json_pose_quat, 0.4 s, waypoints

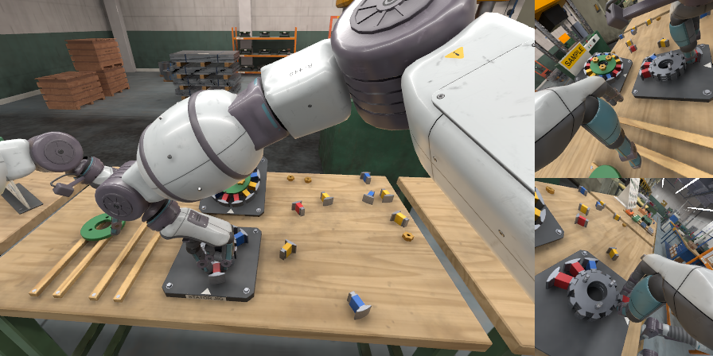R 600 146 55, -5 -5 -100, 9 -100 4, 4, tips 21 40 152, 24 73 155, 9 55 78. L 721 370 77, 1 -1 -100, -64 76 -1, 119, tips 21 14 152, 30 -128 154, 5 -130 154. Base. Head 4 32. Camera 238 6 520, 85 6 -53, 7 -100 0
{"right": {"position": [0.600, 0.146, 0.055], "rotation": [0.022, 0.999, 0.044, -0.024], "gripper": 0.004, "thumb": [0.021, 0.040, 0.152], "index": [0.024, 0.073, 0.155], "middle": [0.009, 0.055, 0.078]}, "left": {"position": [0.721, 0.370, 0.077], "rotation": [0.002, -0.343, 0.939, -0.004], "gripper": 0.119, "thumb": [0.021, 0.014, 0.152], "index": [0.030, -0.128, 0.154], "middle": [0.005, -0.130, 0.154]}, "base": [0.000, 0.000, 0.000], "head": [0.068, 0.557]}

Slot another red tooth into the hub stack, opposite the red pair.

{"right": {"gripper": 0.018, "thumb": [0.022, 0.030, 0.153], "index": [0.023, 0.083, 0.154], "middle": [0.009, 0.054, 0.085]}, "left": {"thumb": [0.021, 0.013, 0.152], "index": [0.030, -0.130, 0.153]}}
